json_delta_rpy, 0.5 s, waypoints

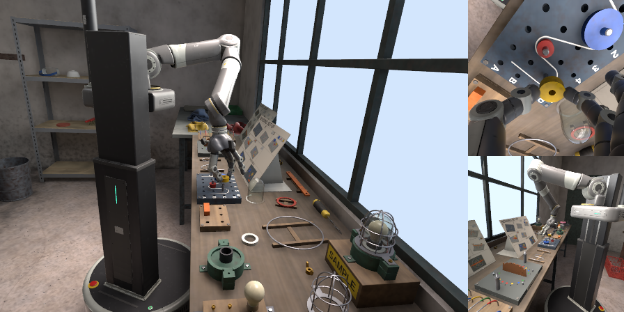R -6 -413 94, -3 -14 -99, 94 -33 2, 34, tips 0 -21 175, 30 94 176, 0 37 178, -30 94 176. Base. Camera -964 -795 531, 89 32 -32, 35 -93 6

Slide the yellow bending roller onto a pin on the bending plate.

{"arm": {"position": {"x": -10.1, "y": -1.7, "z": -6.0}, "rotation": {"roll": -0.4, "pitch": 0.6, "yaw": -1.3}, "grip": 0.13, "thumb": {"thumb_x": 0.0, "thumb_y": 9.1, "thumb_z": -3.3}, "index": {"index_x": 0.0, "index_y": 0.1, "index_z": -0.1}, "middle": {"middle_x": 0.0, "middle_y": -15.7, "middle_z": -3.8}, "ring": {"ring_x": 0.0, "ring_y": 0.1, "ring_z": -0.1}}, "base": {"forward": 0.4, "left": 0.0, "turn_left": 0.0}}
